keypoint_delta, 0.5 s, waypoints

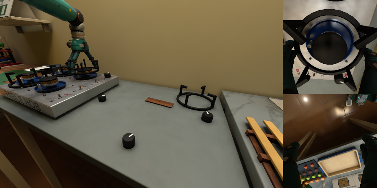R 399 -34 -308, 0 100 0, -71 0 71, 126, tips 0 -75 146, 12 74 147, -12 74 147. L -308 142 604, -2 100 -2, 40 3 92, 126, tips 0 79 143, 12 -79 144, -12 -79 144. Base. Head 45 26. Camera 240, 0 44 90, 100 0 0

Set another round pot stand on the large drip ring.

R500500500m500500500 L500526499498499502499500502t500481507i500513505m500516506 B500500500 E499500
